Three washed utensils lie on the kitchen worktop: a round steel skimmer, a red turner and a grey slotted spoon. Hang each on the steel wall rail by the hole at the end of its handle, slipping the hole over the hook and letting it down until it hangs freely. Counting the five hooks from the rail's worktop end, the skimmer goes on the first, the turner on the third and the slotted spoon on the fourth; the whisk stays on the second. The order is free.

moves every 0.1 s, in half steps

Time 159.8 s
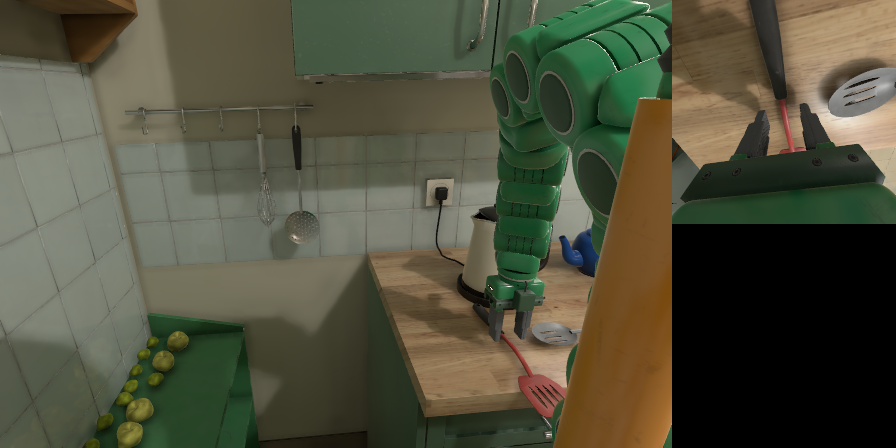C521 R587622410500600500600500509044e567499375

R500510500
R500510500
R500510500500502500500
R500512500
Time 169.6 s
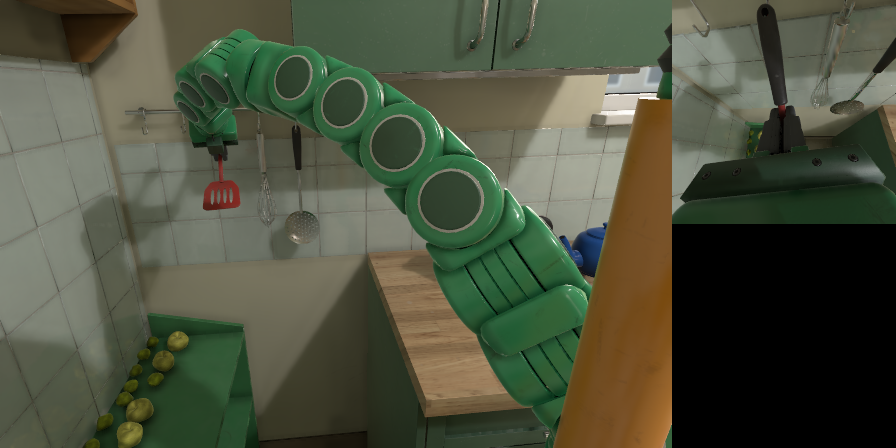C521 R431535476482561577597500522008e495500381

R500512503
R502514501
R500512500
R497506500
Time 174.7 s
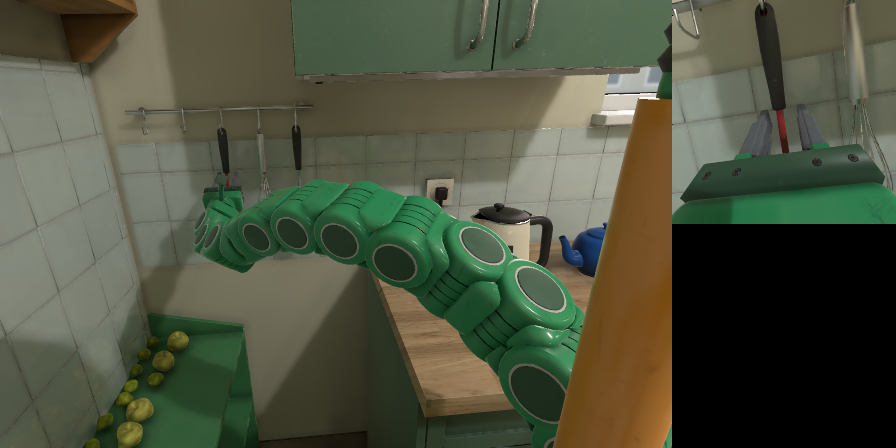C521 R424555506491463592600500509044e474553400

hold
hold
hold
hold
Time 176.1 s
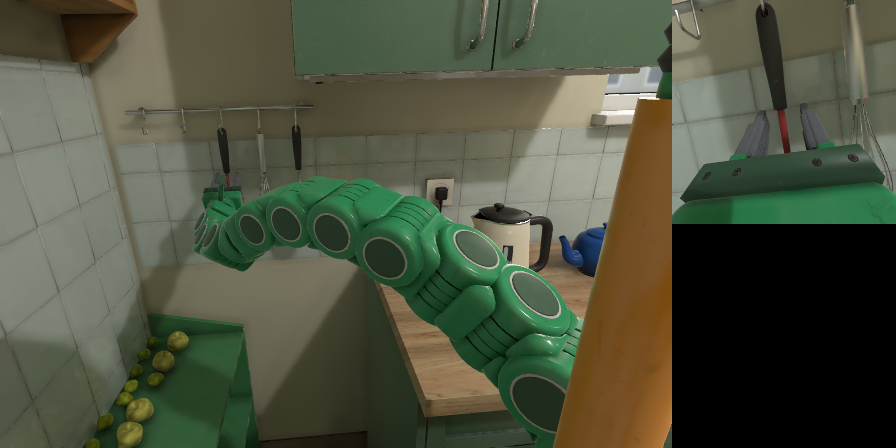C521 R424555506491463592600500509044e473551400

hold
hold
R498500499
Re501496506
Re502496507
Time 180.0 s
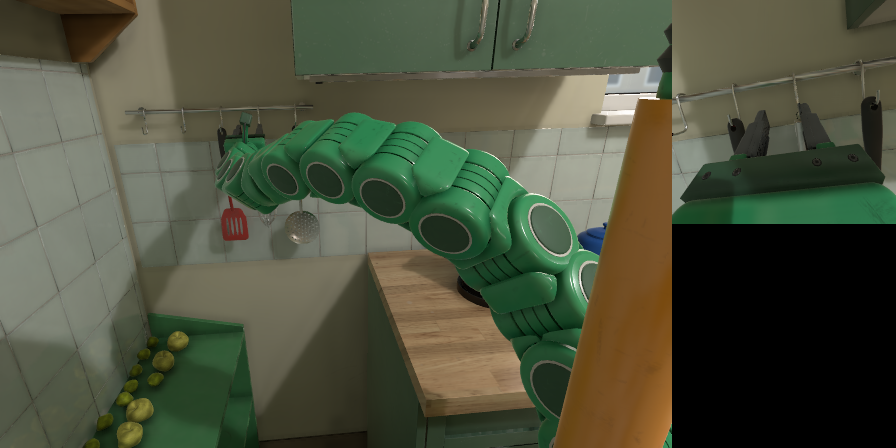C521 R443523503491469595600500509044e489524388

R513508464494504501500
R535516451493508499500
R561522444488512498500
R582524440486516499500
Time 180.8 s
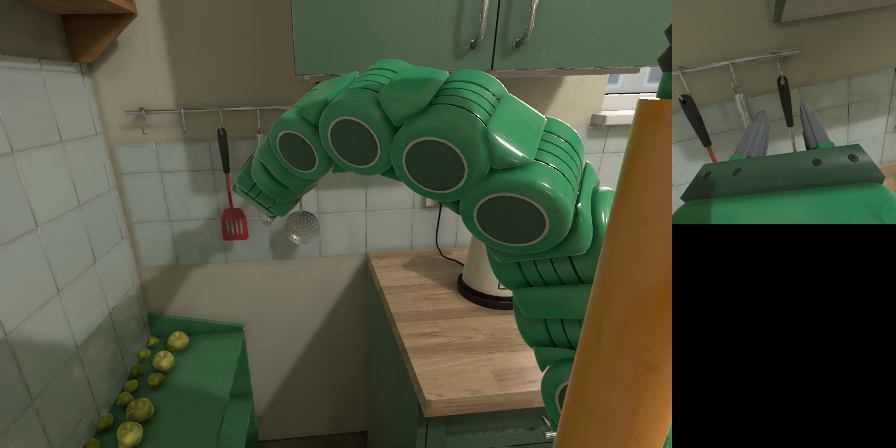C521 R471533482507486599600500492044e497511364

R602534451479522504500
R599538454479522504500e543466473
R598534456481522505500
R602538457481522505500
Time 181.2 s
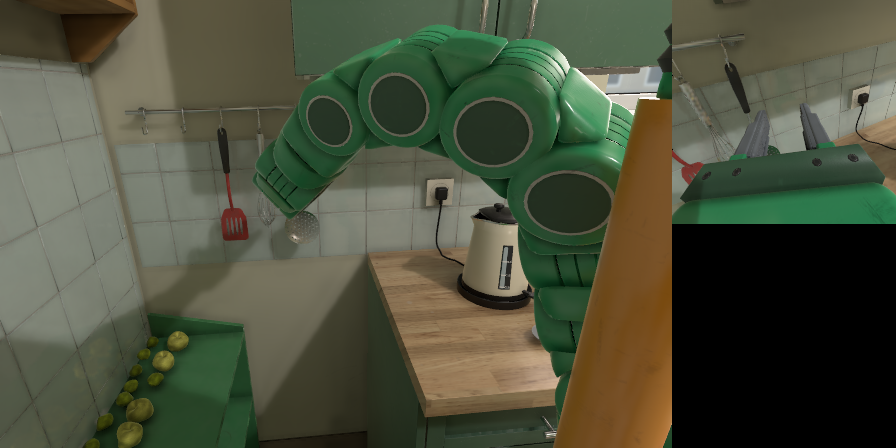C521 R495542471524502597597501476044e507503357

R602540457478522505500
R601536455479522506500
R601538455479522506500
R601538458479522506500e563474502
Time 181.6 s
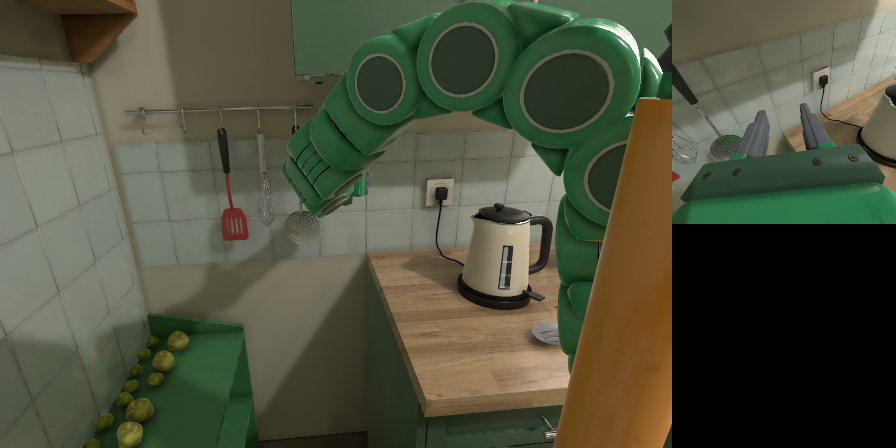C521 R514549463535515592593500464044e520497356

R602536457480522509500
R602536457481522510500
R601538455481522510500
R599536457481522510500
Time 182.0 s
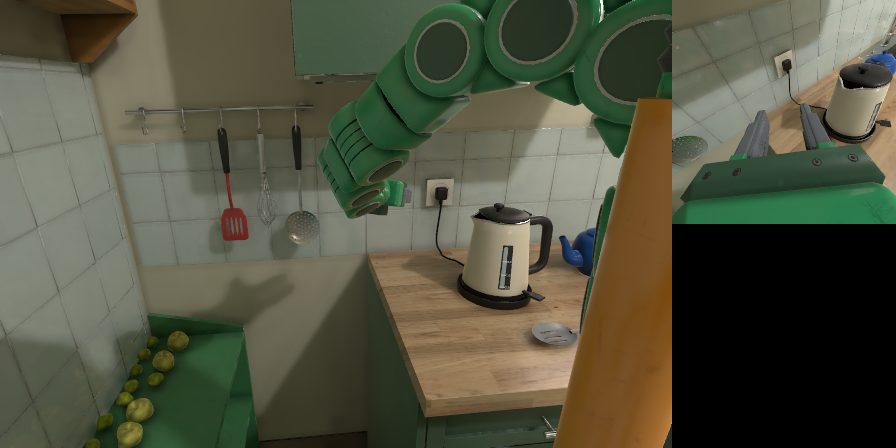C521 R538558453548532582586501449044e535492357

R599536457481522510500
R599538457483522512500e575488512
R598538456483522512500e575490509
R599540457481524513500e581494512
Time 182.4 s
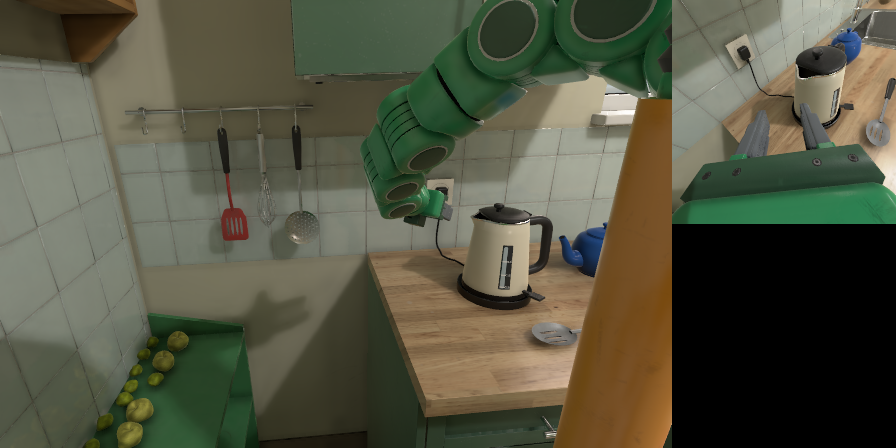C521 R556565445555544571579501438044e552489359

R598542459481524513500
R598540459483522515500
R595540459485522516500
R596542462486524514500
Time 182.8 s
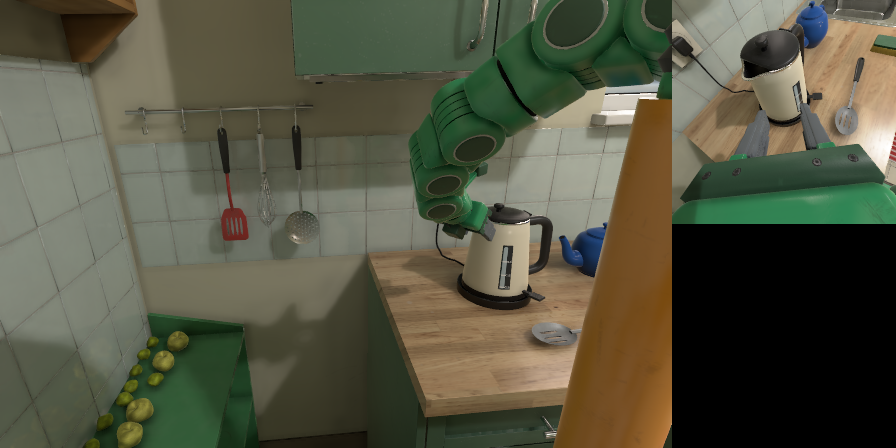C521 R580575435560560553566501425044e570489360

R594544463486524514500
R593544462485522516500
R590542465486522517500
R585544468489522517500
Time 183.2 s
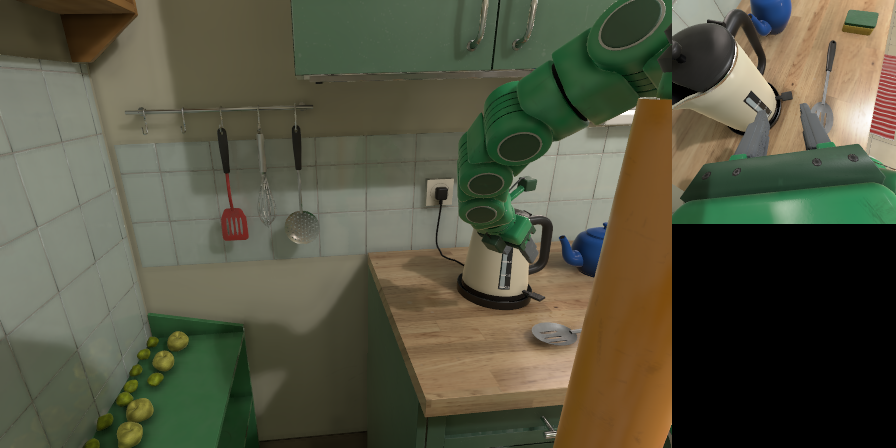C521 R600585428560571537553500415044e587491361

R582544472492522516500e561512498
R580546472492522516500e557512500
R577546475492520516500e559516504
R573552480492520516500e561520508
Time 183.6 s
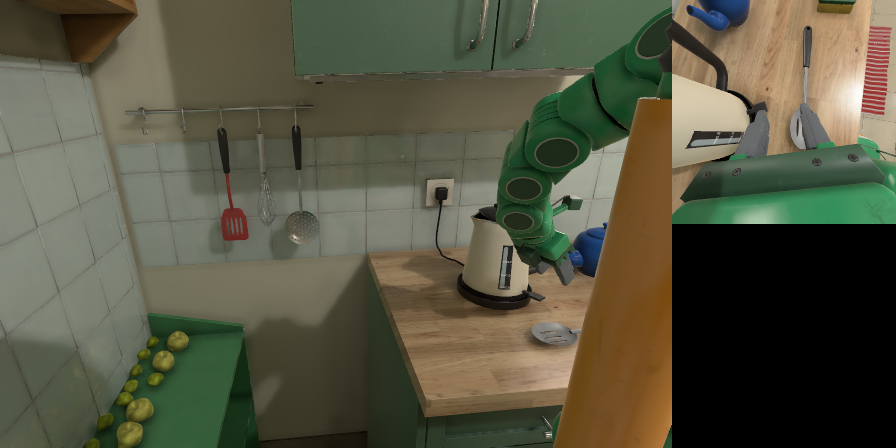C521 R618595422555580524539500408044e600494361

R574560482493520518500e560524515
R572564484493518518500e559526519
R564566488495516516500
R553564492496514515500
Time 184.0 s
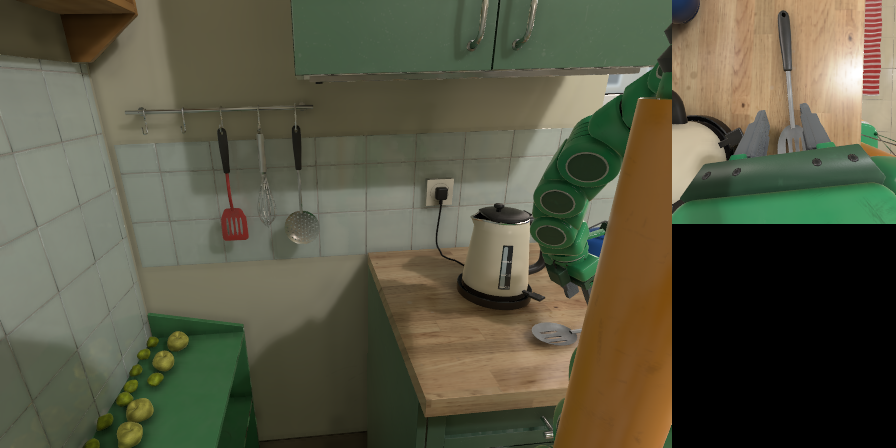C521 R633610419547587513526500404044e613500365

R539558496497510510500
R525546497499508507500
R516536500
R509526502500502503500
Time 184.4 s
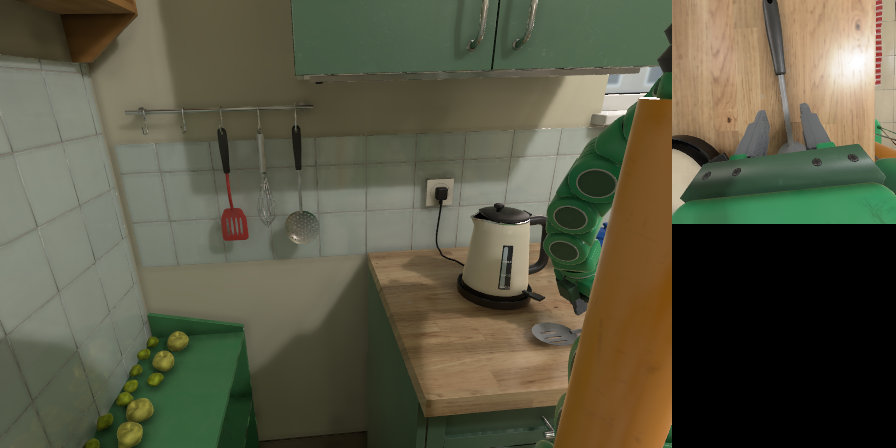C521 R638619419543590510522500402044e619505371

hold
hold
hold
R500500500
R500502500
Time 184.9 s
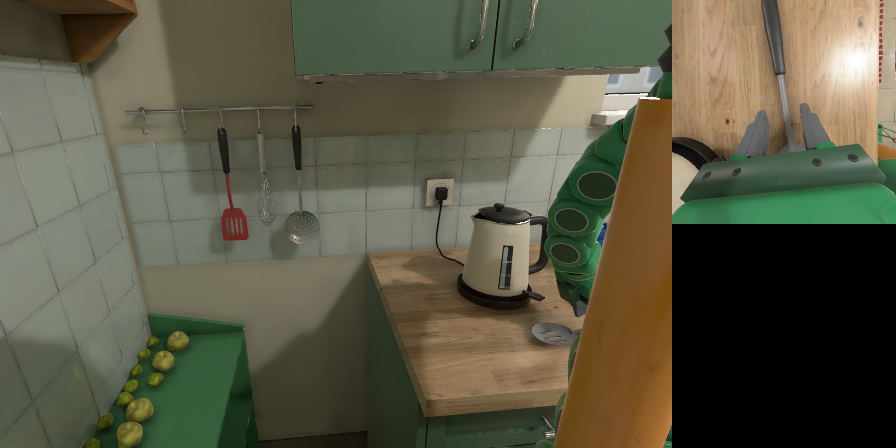C521 R638620419543590510521500402044e619506372

R501506498
R504508498
R504510498500502500500
R503510500
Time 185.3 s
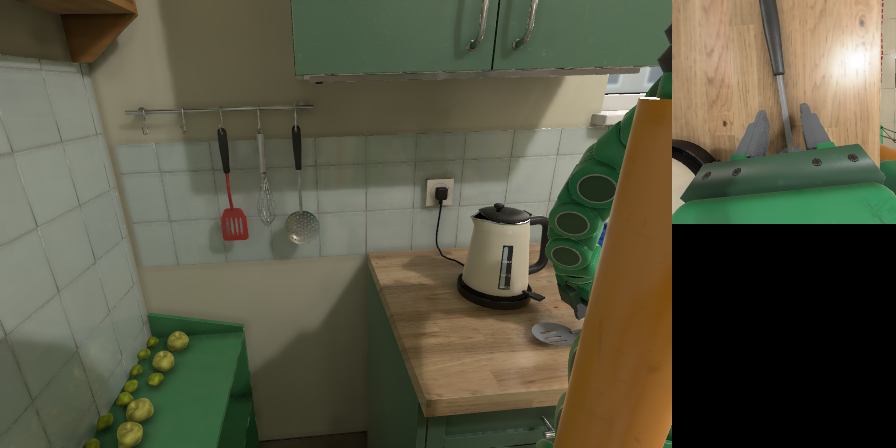C521 R639622419543590509521500402044e619507374

R503510500
R503510500
R503510500
R503512500
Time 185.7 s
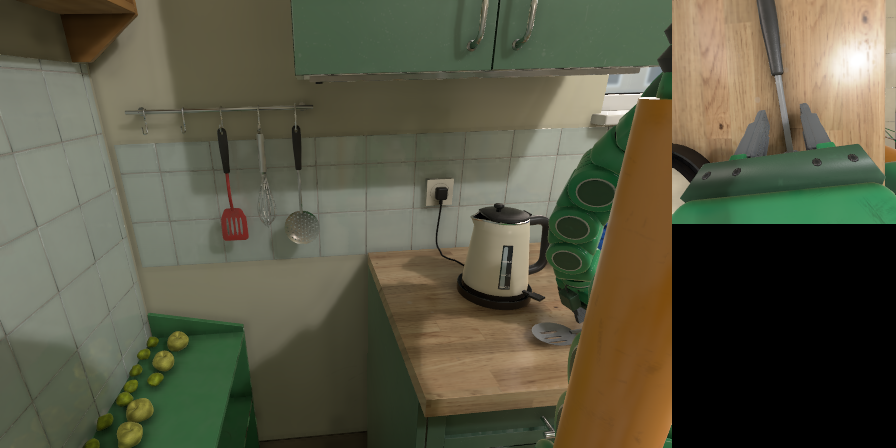C521 R640624419543590509521500402044e619507375

R501512498
R501510498
hold
hold
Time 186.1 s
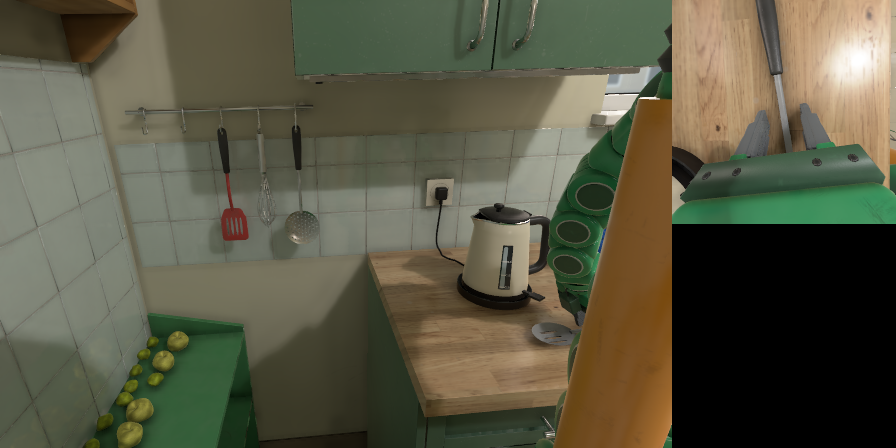C521 R640626419543590510521501402044e618508377

R500502500498502499460
R500502500498502499460
R500502497499500502463
hold
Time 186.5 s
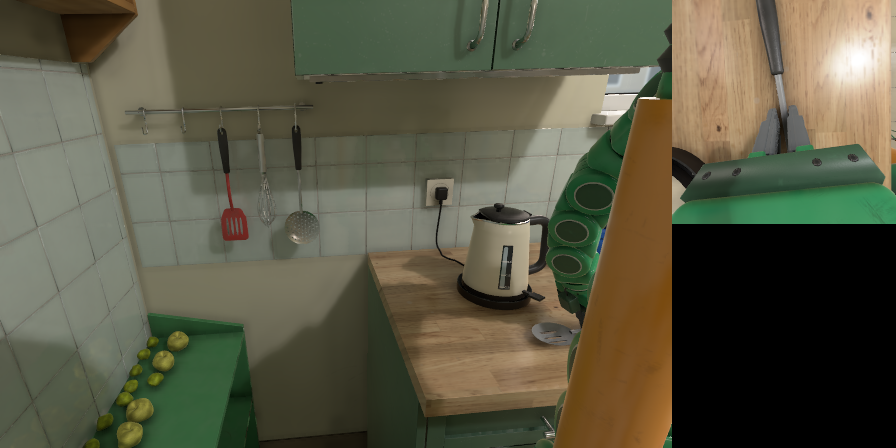C521 R640626419543590509520501402009e618508377

hold
hold
R496492499
R484468497
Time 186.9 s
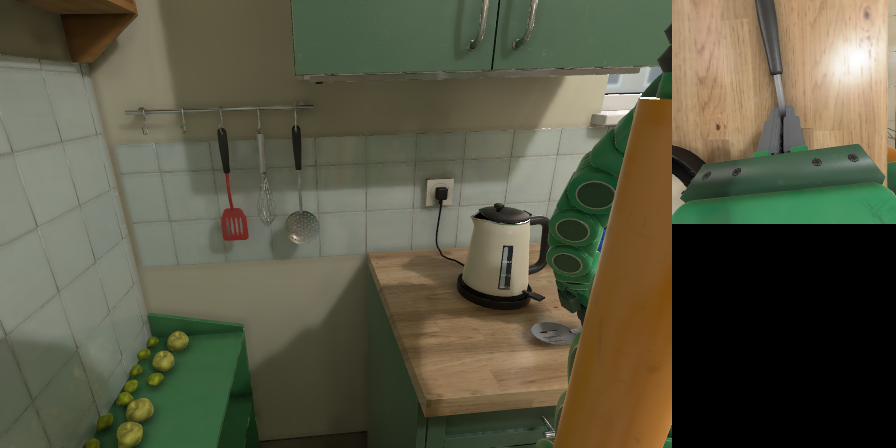C521 R639625418542590509520500402008e619508376

R464446497e486476463
R440434495501500498500e476470460
R422434491e472474462
R412438488e471478472
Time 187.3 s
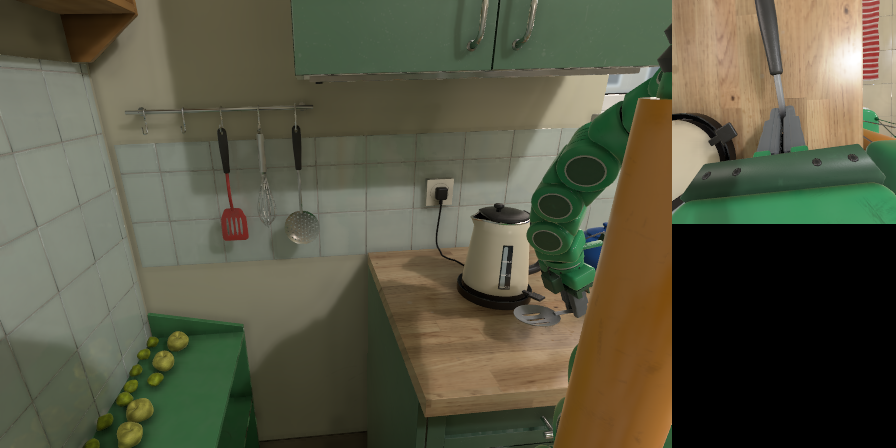C521 R625611417543590510520501402008e615502367

R409442488
R409448488498500499500
R410452487e446470497
R410454487e421456495
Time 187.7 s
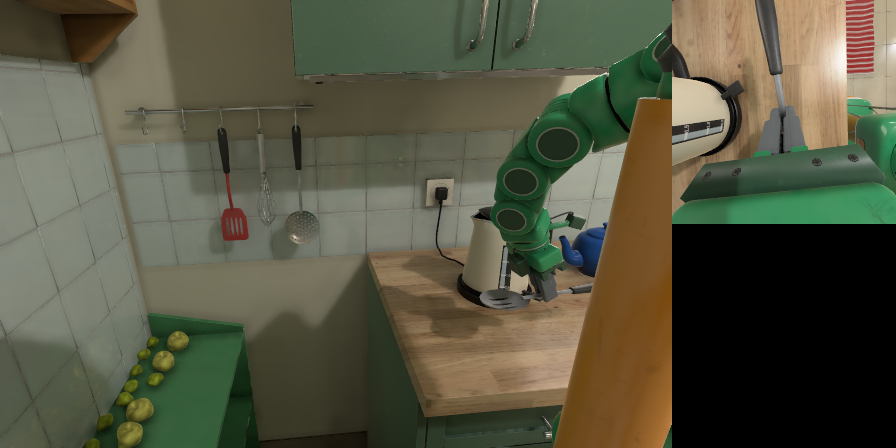C521 R605600414543590509520500402008e607497364

R412456488500498500500e428462496
R414458492500494497500e448474497
R414458495500488497500e456480500
R414458498501484496500
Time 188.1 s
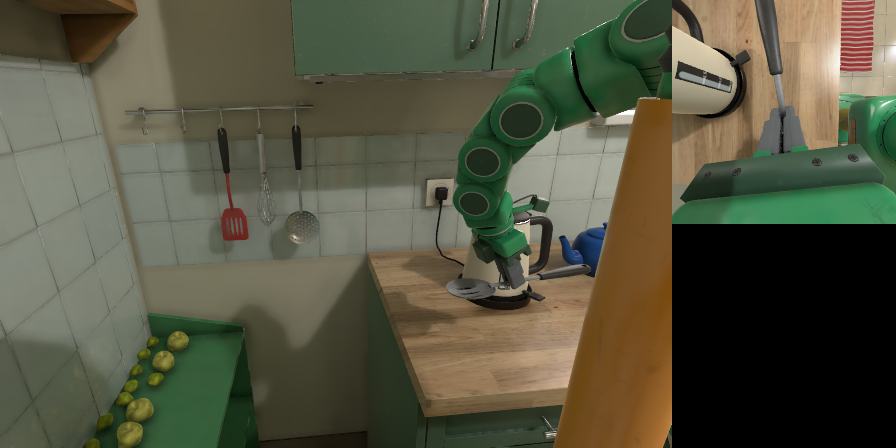C521 R586590412544589512527500404008e594491363

R416456499502484494500
R413458502502482494500
R412458503502480494500
R410458507502478494500
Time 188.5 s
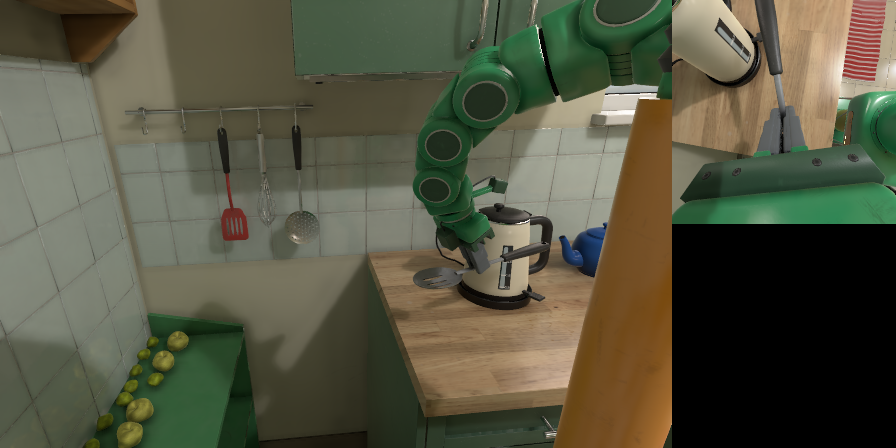C521 R567581412545587519540500408008e583487363

R405456513504476495500
R401454515505476494500
R400456519505474494500
R397458522505474494500
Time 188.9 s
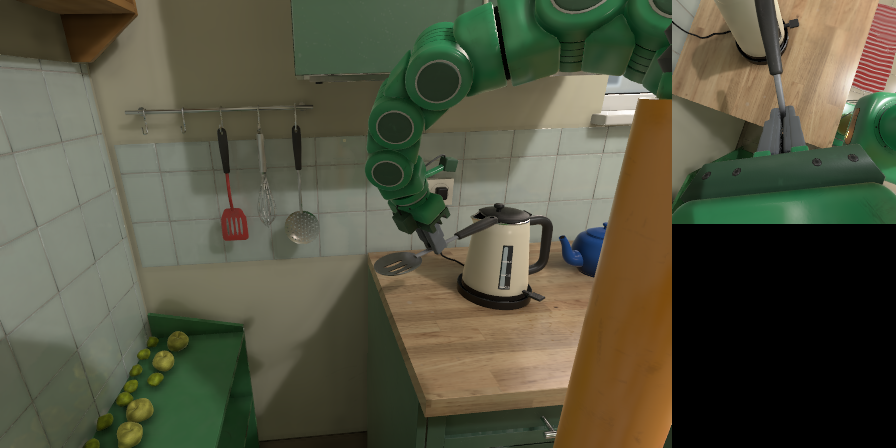C521 R546572415545584530556500417008e569483363

R397460525505472494500
R395460528505472494500
R394460530507472495500
R395462531508470493500
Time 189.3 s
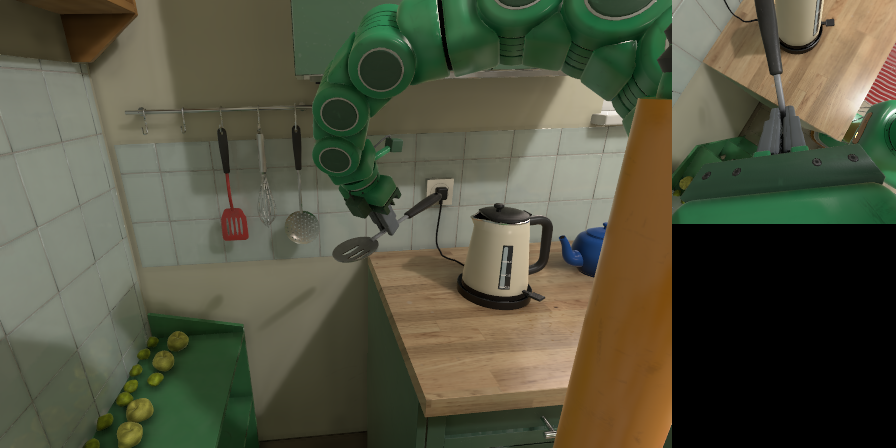C521 R524563420541581541571499430008e552481363

R397462532509470495500
R395464531508470496500
R393466534508470496500
R391466535508470496500
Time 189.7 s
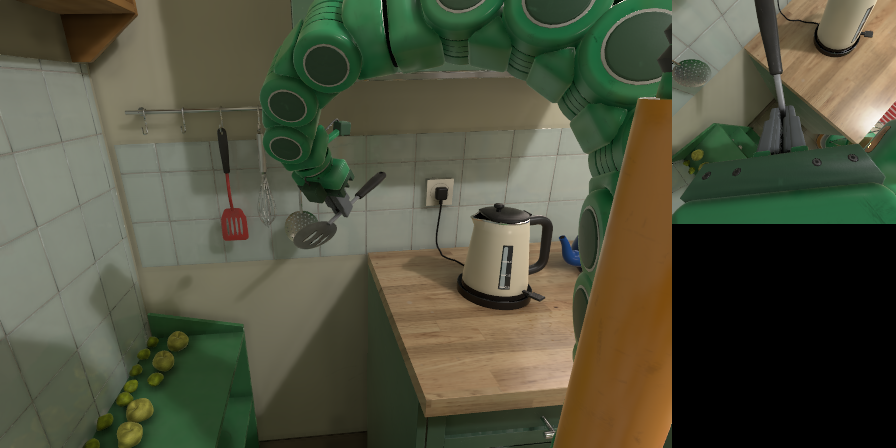C521 R502556427534577553585499447008e537481361

R393468534510468498500
R391468535510468498500
R391470535510470498500
R391468535510470498500
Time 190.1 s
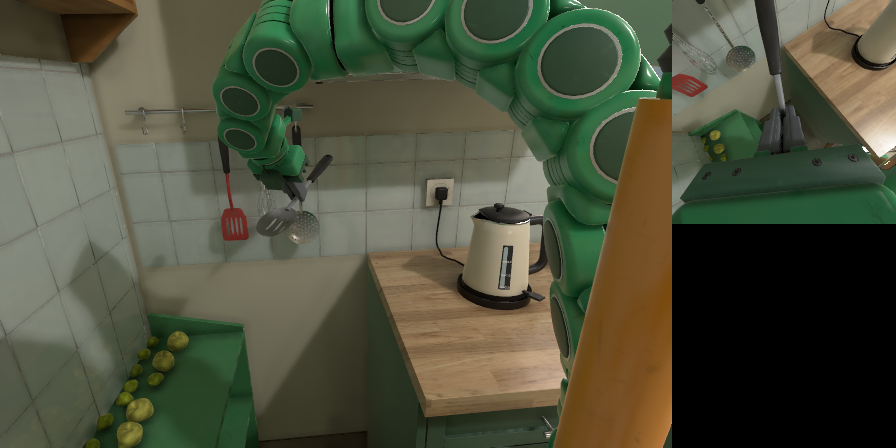C521 R479549434523574564594500466008e523483360

R390470537511470499500
R389472536511470499500
R389470536510472500500
R390474534510472500500
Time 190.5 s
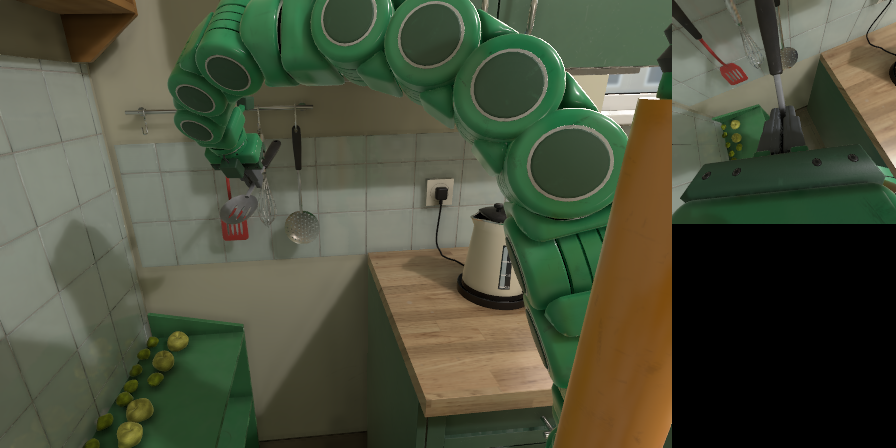C521 R455543441511569571599499486008e509486361

R392472538510472500500
R390474537509472502500
R387474537509474502500
R392474538509476502500
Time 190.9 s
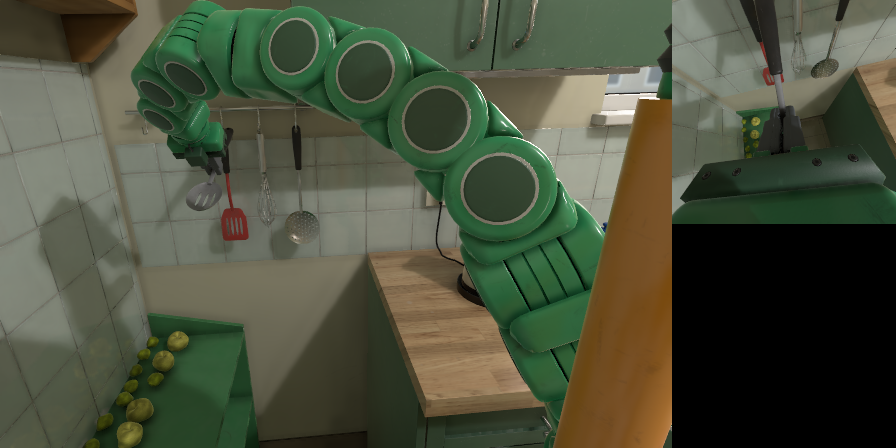C521 R432538449497566575600499505008e496493364

R396480539509478502500
R406480540509480502500
R419486537509482502500
R437490534509486502500e452538518
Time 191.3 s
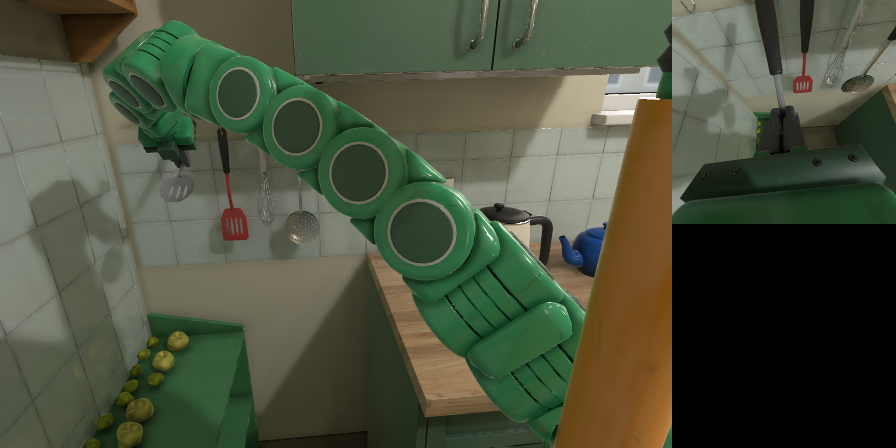C521 R414535456486563577598500518008e480503367

R455492530506490502500
R470498527503492503500
R485496516
hold
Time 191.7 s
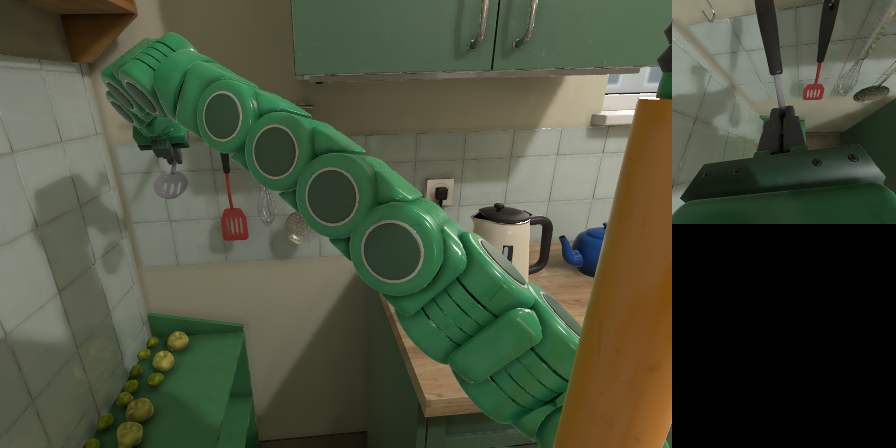C521 R409534461482561577597501522008e475508370

hold
R500500500
R496504505
R494510511501500498500
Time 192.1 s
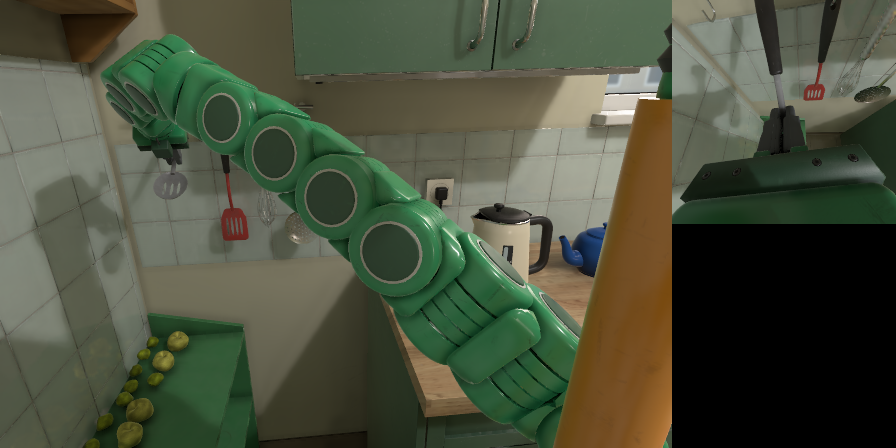C521 R408534462482561577597500522008e474509371

R496514512
R498514509
R498512506
R499514504
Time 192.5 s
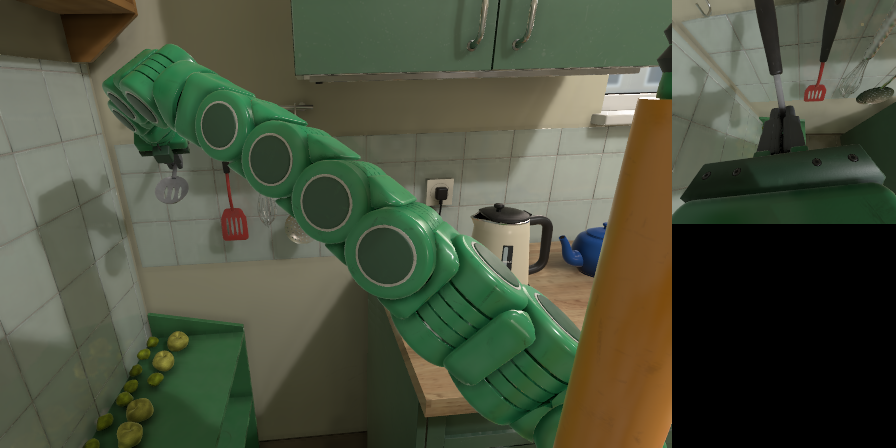C521 R408537463482560578597500522008e473511372

R499514504
R500514503
R500514500
R502510501
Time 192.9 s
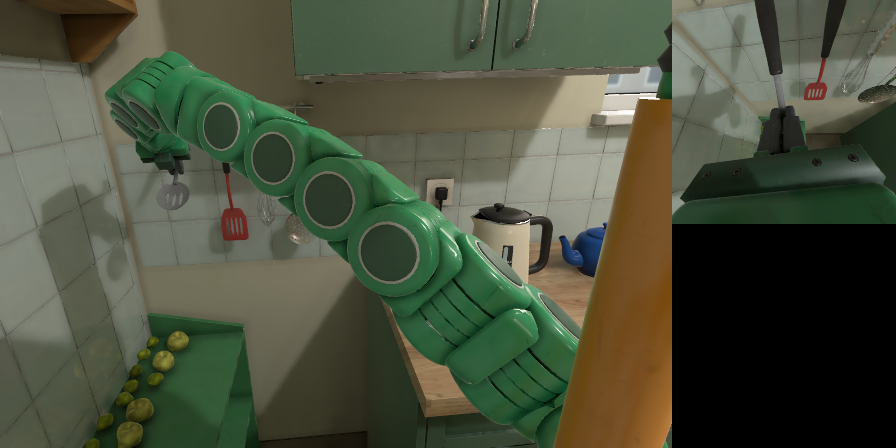C521 R407541464483561578597499522008e473512372

R502504501499500502500
hold
hold
R498508506507502501500
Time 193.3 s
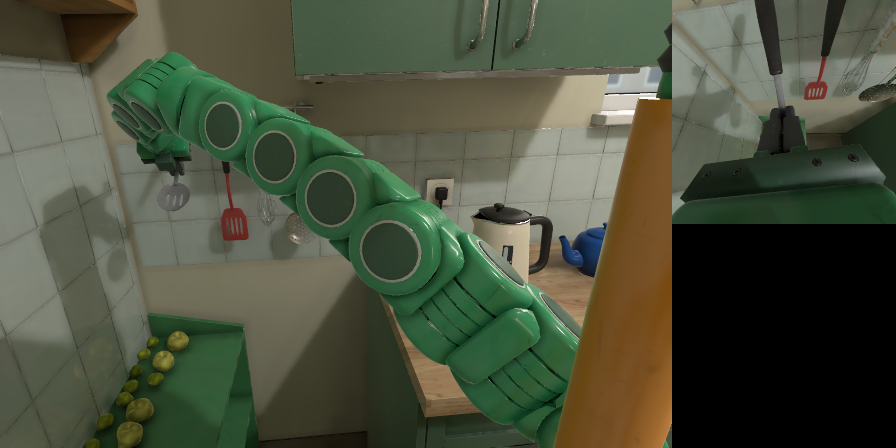C521 R408541464482561577598500522008e474511373

R495516509513504503500
R491522511516504503500
R491522514517506504500
R490524518520506504500
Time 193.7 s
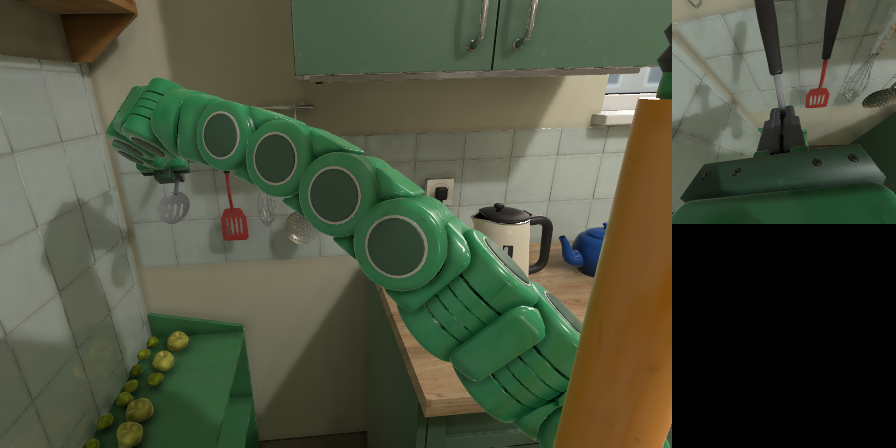C521 R406545467484551584598500518008e473514372

R491526521523506503500
R492526522525506505500
R490528522525506505500
R487528528526506506500
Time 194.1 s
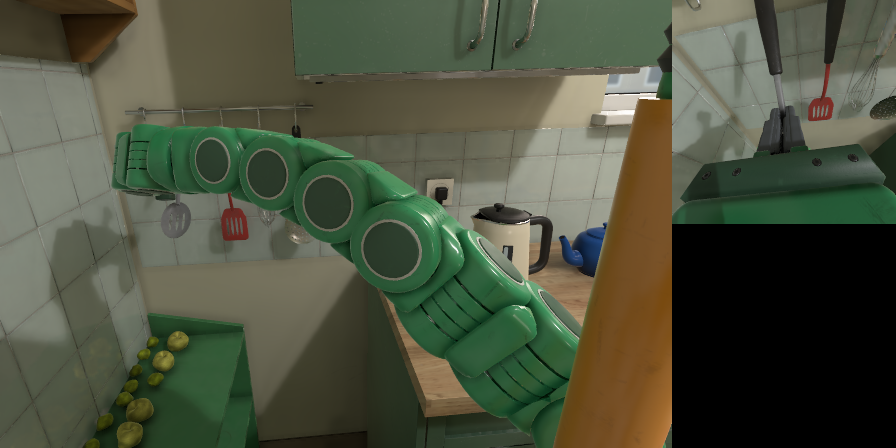C521 R403552472488533594599500513008e469521373

R489526532527506504500
R492526535529506503500
R494524536527506501500
R493520538529504503500
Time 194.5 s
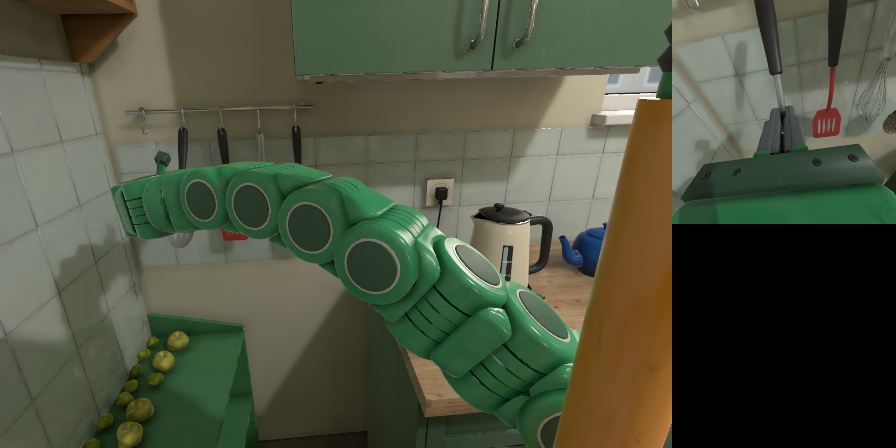C521 R401558479492512599600500509008e463533376

R496518540529502503500
R497514542527500501500
R499512543526500503500
R497508542526498503500
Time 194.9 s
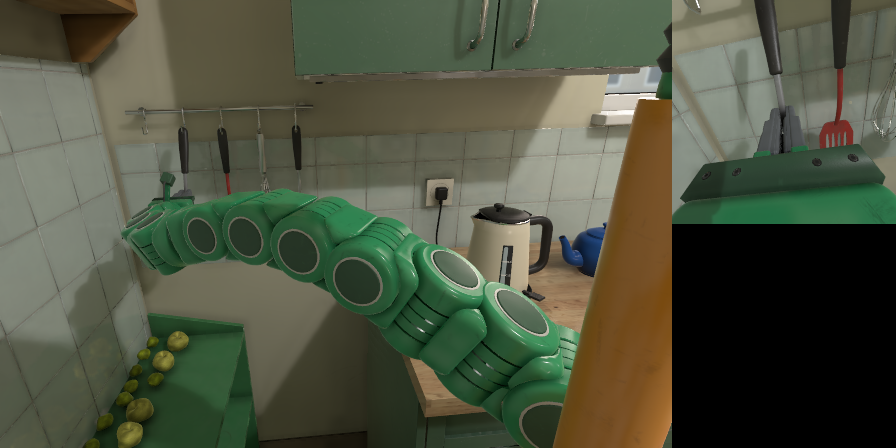C521 R400563488492490599600500508008e459547382

R497506542524500502500
R497504539524500502500
R498502537524500502500
R498502534520498501500
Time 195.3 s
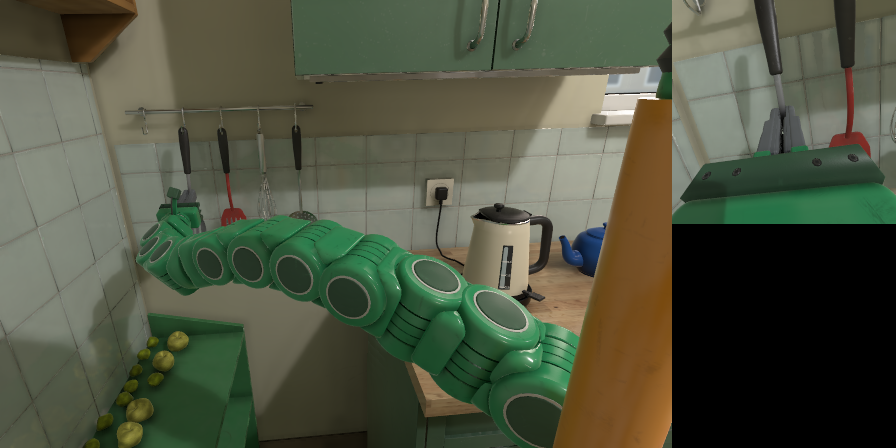C521 R400564495492474596600500508008e457562391

R498500532517498501500
R499498527519500502500
R500498526514500501500
R499498514507500501500
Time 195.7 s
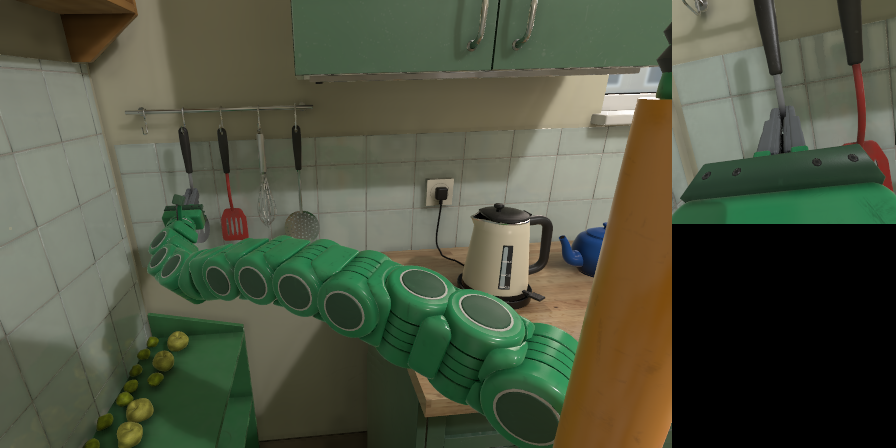C521 R399565501492462592600500508008e456574399

hold
R500498500
hold
R500498500
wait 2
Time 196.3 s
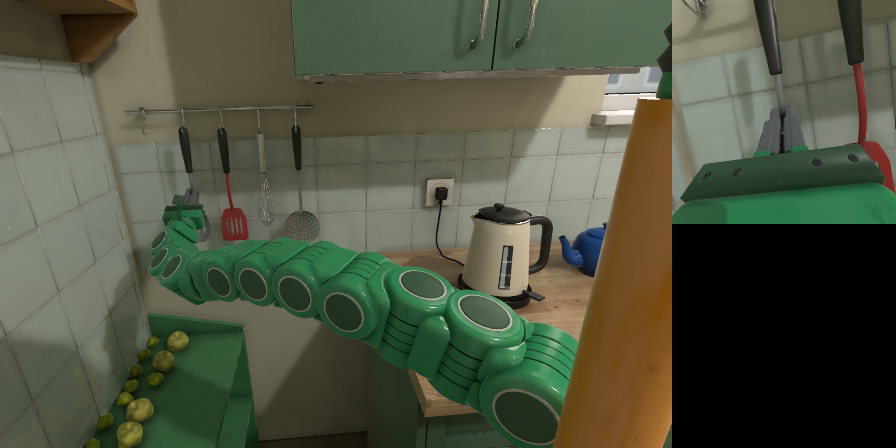C521 R399565502492461592600501508008e456575399

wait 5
R500498500500500500537
hold
hold
R500502500
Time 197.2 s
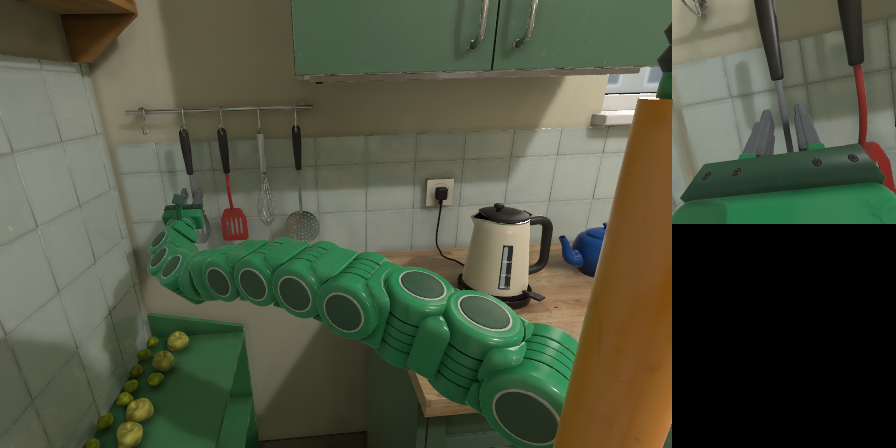C521 R399564502492461592600501508038e456575399

hold
hold
hold
R503494484496500499500
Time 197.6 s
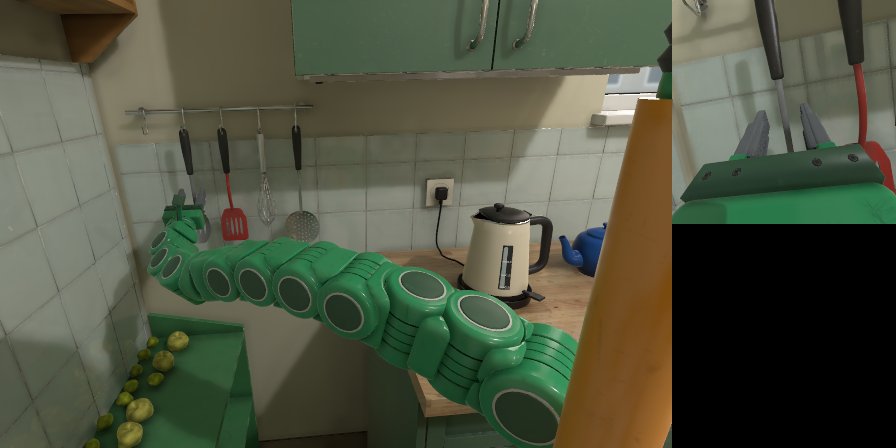C521 R399565502492461592600501508045e456575399

R504486460484500497500
R505478443473500499500
R506480438467500499500
R508478437466502498500
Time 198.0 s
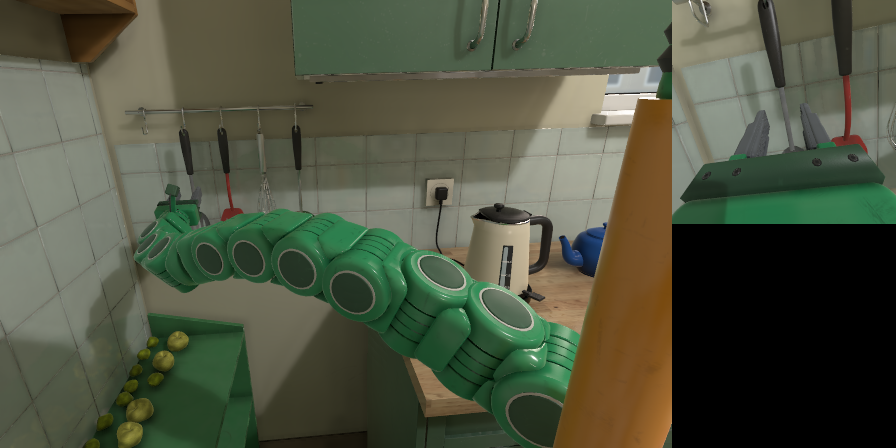C521 R400561491491476597600501509045e458556387

R509480435461502497500
R504476431461500497500
R506478433461500497500
R506474435466500498500
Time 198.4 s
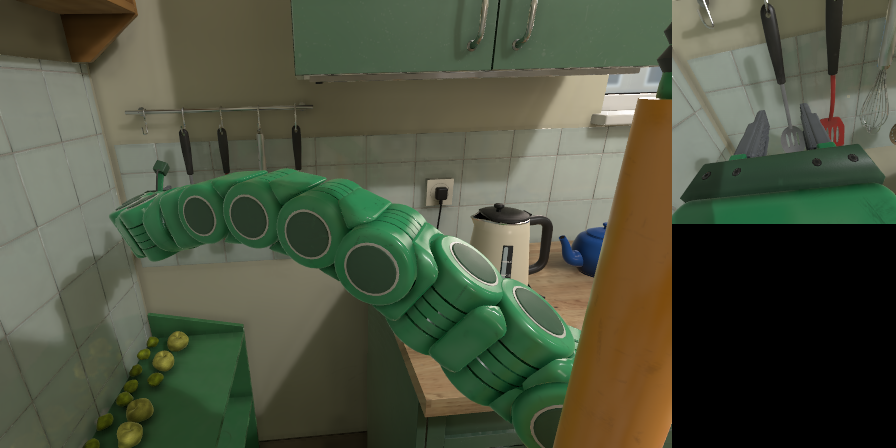C521 R401557478491500600600501509045e462535374

R504478447474500497500
R503482464483502499500
R501494483491502498500
hold
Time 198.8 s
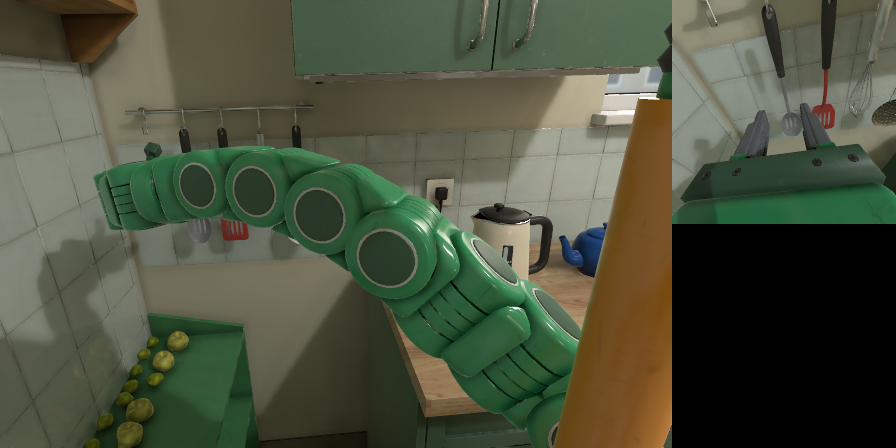C521 R402553468491517598600501509045e465527368

R502502501500500500500
hold
hold
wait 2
R502498501
